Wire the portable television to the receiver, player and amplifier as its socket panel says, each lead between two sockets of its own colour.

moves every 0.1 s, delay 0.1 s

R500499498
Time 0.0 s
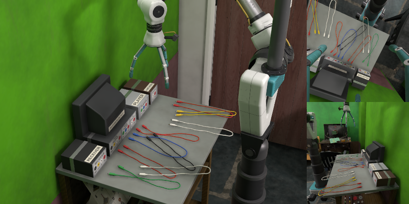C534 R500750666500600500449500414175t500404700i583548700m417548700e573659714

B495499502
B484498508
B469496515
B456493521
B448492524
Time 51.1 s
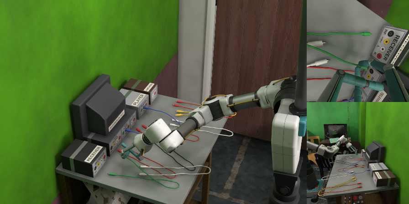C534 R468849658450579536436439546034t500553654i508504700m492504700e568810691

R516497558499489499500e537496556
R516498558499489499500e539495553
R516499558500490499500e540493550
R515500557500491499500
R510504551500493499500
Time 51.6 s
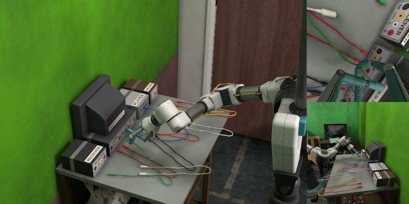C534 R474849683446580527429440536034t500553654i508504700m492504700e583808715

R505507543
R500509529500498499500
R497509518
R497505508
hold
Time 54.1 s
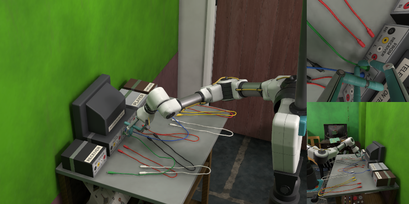C534 R470853700454586521421449535033t500553654i508501699m493501699e587803721

Ri488502497
Ri488503497m511504497
hold
hold
hold
hold
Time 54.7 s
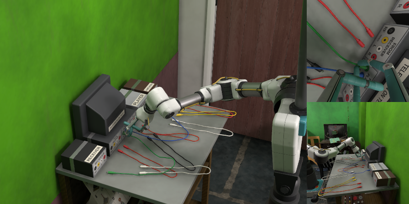C534 R470853701454586521421449535033t500553654i508501699m493500699e586803721

Ri487499495m511501495
Ri483500494m514502495
Ri480502493m518503494
Ri479502493m521502493
hold
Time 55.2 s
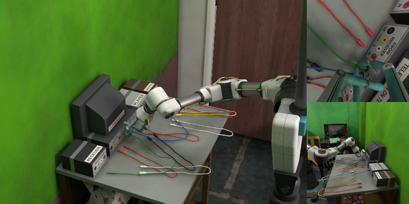C534 R469853701454586521421449535033t500553654i508501699m492500698e586803721

Ri483501494
hold
hold
hold
R495497503
R490496505
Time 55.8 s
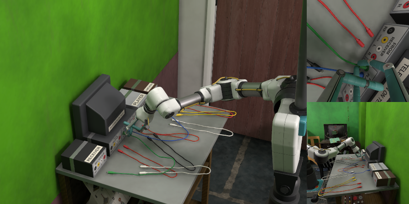C534 R469853701454586521421449535033t500553654i508500698m493500698e586803721

R485495507e491492496
R483495507i482505495m518505494
R485495506i483509496m516510496
R491497504i484511497m515512497
R498498501
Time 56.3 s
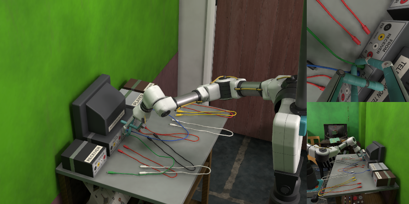C534 R466852702455587521421450535037t500553654i508492696m493492696e584801720

R504499498
R508500496
R509500496
R506499496
hold
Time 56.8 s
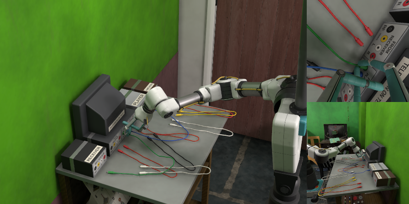C534 R469853701454586521421449535034t500553654i508503698m493502698e586802721

R501497498
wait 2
Ri503502500m493504500
Ri505503500m490506500
Ri507504500m487507499
Ri505503500m494503500
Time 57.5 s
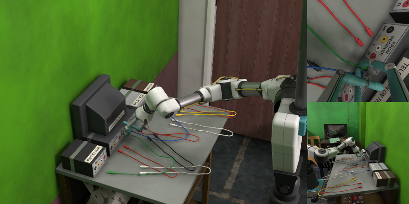C534 R469853701453586521422449535039t500553654i510505698m489507698e586803721

Ri500500501m503498501
Ri497499501m509495502
Rm511494502
R501499499i498499500m504498500
Rm499500500
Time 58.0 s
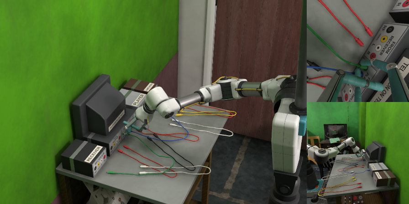C534 R469853701453586521422449535040t500553654i512507699m490506700e586803721

Rm497502498
hold
Rm499501500
hold
hold
R502493498
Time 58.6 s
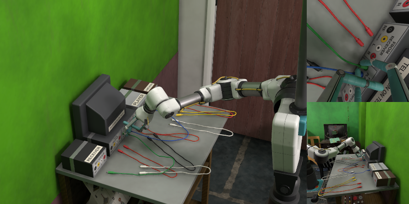C534 R469853701453586521422449535041t500553654i512506699m488507699e586803721

R504487495
R503480484500499501500
R500479470501498501500
R495484456501495502500e485497488
R490492447501492503500e482500483
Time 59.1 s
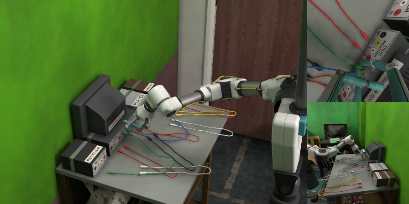C534 R469847695452585520422448534041t500553654i511506699m488507699e585802721

R488497443501490504500e483503481
R486499441501488504500e483505479
R486500441501487504500e484505479
R486500441501487505500e484505478
R486501441501488505500e484505477
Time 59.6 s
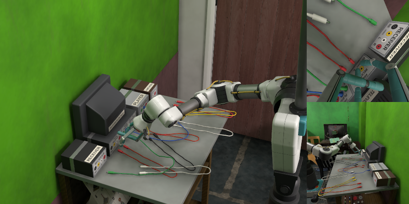C534 R463846671445582514420443521041t500553654i511506699m488507699e577802713

R486502442501489505500e484505475
R487505446501491504500e485505474
R489508452501493503500
R493509464
R496509475500497501500
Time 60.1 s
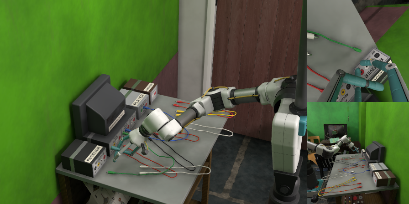C534 R457848648439579507421439509041t500553654i511506699m488507699e570804702

R498505486
hold
hold
hold
R500505500500501500500
R500513499500502500500
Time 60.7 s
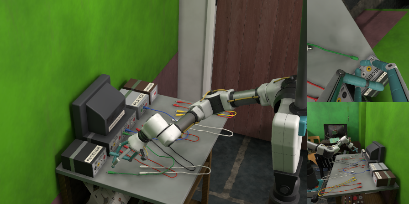C534 R456850643439579506422438507041t500553654i511506699m488507699e569806698

R500523499
R500528498500502500500
R501526499
R501519498
R501510499
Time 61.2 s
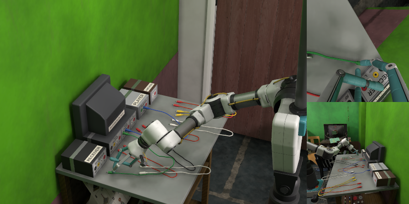C534 R456859643439579507422439509041t500553654i511506699m488507699e570810696

Re500499501
R500500499
hold
hold
hold
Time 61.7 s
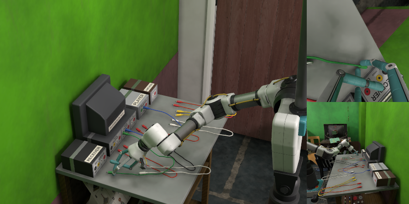C534 R456862643439579507422438509041t500553654i511506699m488507699e571811696

Ri493496499m507496499
hold
Ri493496499m507496499
Ri492496497m508496498
Ri490495496m509496497
Rm510496496
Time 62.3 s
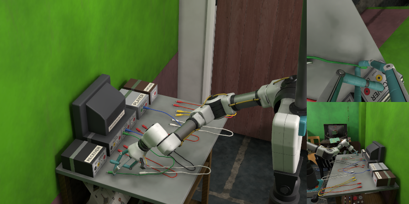C534 R456862643439579507422438509035t500553654i508504699m492504700e571811696

Ri489496496m511497496
Ri489497496
Rm512498496
Rm512499496
hold
hold
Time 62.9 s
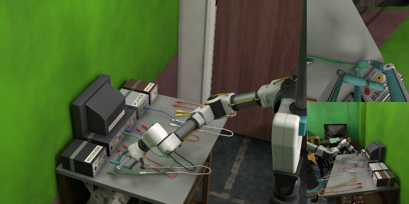C534 R456862643439579507422438509034t500553654i508504699m492504699e571811696

hold
R501499499
R501498499
R500496499
R500489499
R500480499
R502466501
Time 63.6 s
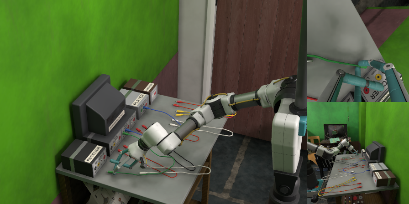C534 R456860643439579507422439509034t500553654i508503699m492504699e570810696

R504456506
R510459522500501500500e503483522
R517471538500503499500e513488533
R523484551500504499500e523494540
R525492557500505499500e529498541
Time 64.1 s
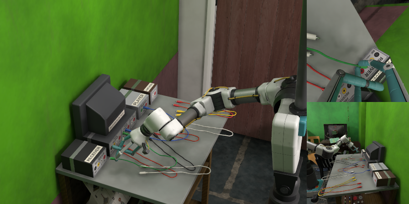C534 R458846650439579508422439510034t500553654i508503699m492504699e571805702

R526496558500505500500e533499539
R526499559501506499500e534499537
R526499558500506499500e535498535
R526499558500507499500e535497533
R526499558500507499500e536496532
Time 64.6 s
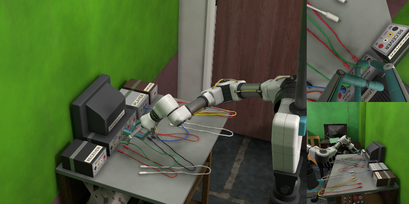C534 R469845675441579512422439517034t500553654i508503699m492504699e585804719

R526498558501507499500e536495530
R526498559501507499500e537494528
R526498558500507499500e538493526
R526498558500507499500e538491525
R527499558500506499500
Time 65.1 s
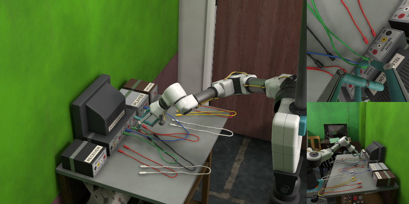C534 R482845703443580519424440525034t500553654i508503699m493504699e600802732

R526499559500506499500
R526498559500506499500
R526498559500505499500
R525500558500504499500e537486517
R520508553
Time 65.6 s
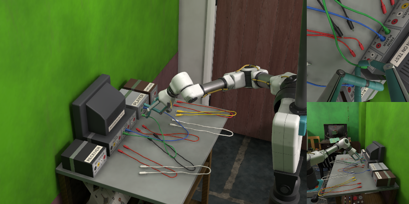C534 R493845729446581523425441532034t500553654i508503699m493504699e617798741

R513516545
R505520532
R500518519
R499511508
hold
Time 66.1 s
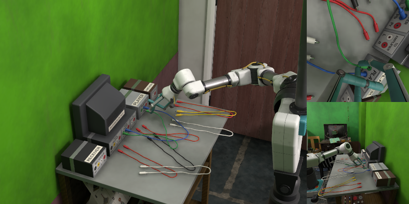C534 R497852745447581524426442533034t500553654i508503699m493504699e626796744

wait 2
R500499499
hold
R498499500
R495499501500501499500
R492498502499502499500
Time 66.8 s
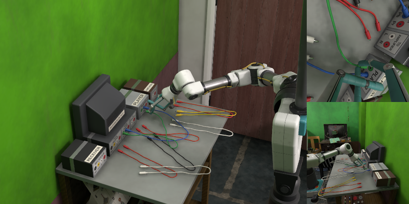C534 R497853746447581524426442533034t500553654i508503699m493504699e626797744

R490498503499502498500
R490498504
R492499503500501499500
R494499502
R496499501
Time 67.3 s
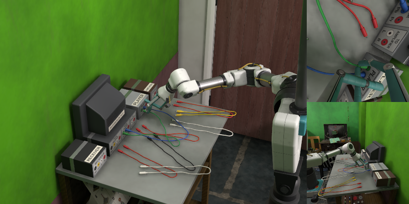C534 R493853748449583524425444535034t500553654i508503699m493504699e621797742

R497499501
hold
hold
hold
R496497499
R494496500
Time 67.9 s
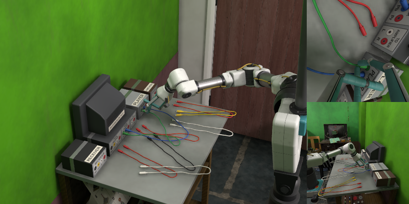C534 R492853749449583524425444535034t500553654i508501699m493502699e620797742

R494495500
Ri489501497m511503497
hold
Rm511505498
hold
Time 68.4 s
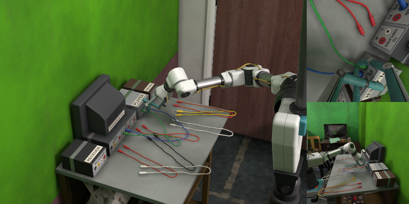C534 R491852749449583524425444535033t500553654i508499698m492500698e618797742

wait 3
Ri486502495m513501495
Ri481503493m519501493
Ri479502493m521502493
Rm520502493
Rm516501495
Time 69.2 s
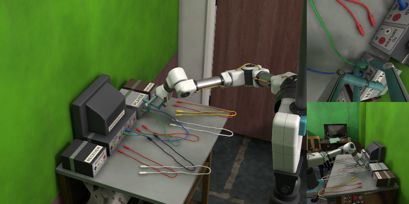C534 R490852749449583524425444535033t500553654i508499698m492500698e618797741

Ri483501494
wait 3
R494499501
R489498503
R484497505
R483496506i484505496m516505496
R486496505i485506497m515507497
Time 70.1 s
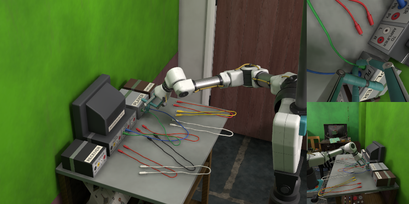C534 R488852750450583524425444535035t500553654i508496697m492496697e616797741

R490497503i484507497m517508497
R497498500
R504500497e508498503
R508501496
R509502496
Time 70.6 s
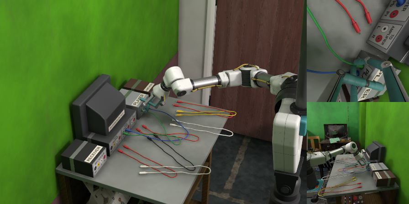C534 R488852750450583524425444535038t500553654i507492696m491492696e615797740

R507501496
hold
R502499498
hold
hold
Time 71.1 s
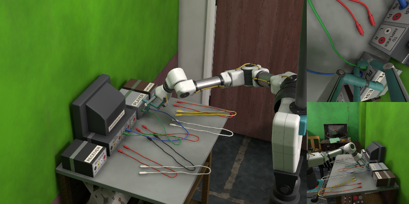C534 R490853749449583524425444535033t500553654i507501698m492501699e618797741

Ri510506500m493504500
Ri512507499m490506500
Ri511506499m487507500
Ri505503500m494504500
Ri497499501m503500501
Ri495498502m509496502
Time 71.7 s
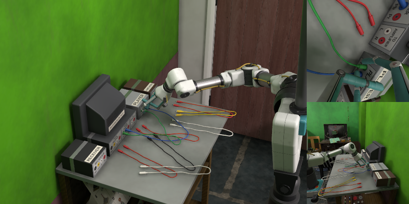C534 R490853749449583524425444535049t500553654i518508697m482508698e618797741

Ri495498501
Ri496499501m504499500
Ri498500500m500501499
Rm499502498
Rm499502498
Rm500501500
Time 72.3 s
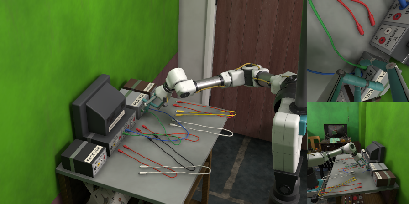C534 R490853749449583524425444535040t500553654i512506699m489506699e618797741

Rm500500501
hold
R502494498
R504487497
R506481486
R507479469500499500500
R505483451500497500500
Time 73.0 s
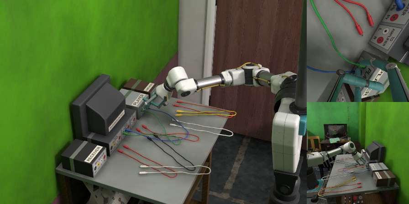C534 R491850748449583524425444535041t500553654i512506699m488507699e619796742

R503489440500495501500
R502495434500492501500e492507495
R502498432501490501500i499501500e491506495
R501499432500488501500
R501499431500487501500
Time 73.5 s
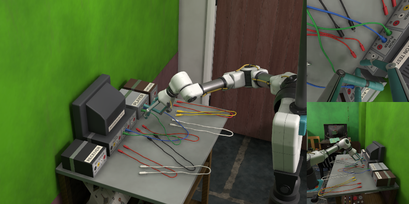C534 R492846727447582521424443530041t500553654i512506699m488507699e616798740

R501500432500486501500
R501500432500486502500
R501500432500486502500
R501499432500485502500e483509488
R501499432500485501500e480507487
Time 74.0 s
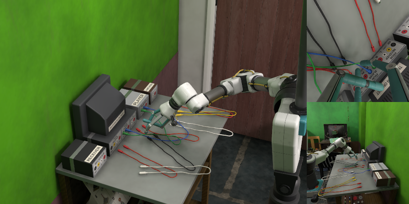C534 R491846694442581509420441513040t500553654i511507699m488507699e610803736

R501499432500486501500e478507485
R500499432500487502500e476509482
R500499432500488502500
R500502434500490501500
R500505437500492501500
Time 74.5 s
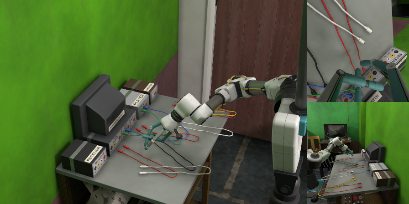C534 R491846665439579497421439497040t500553654i511507699m488507699e599806729

R501509447
R501510460500497500500
R501508475
R501504487
hold
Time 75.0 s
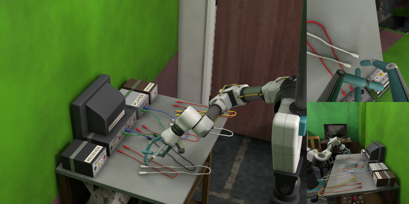C534 R491850644439579493422439491040t500553654i511507699m488507699e590812719

hold
hold
R500506499500502501500
R500513498500503501500e502506497
R500523497500505500500e503511494
R499527497500505500500e504513492
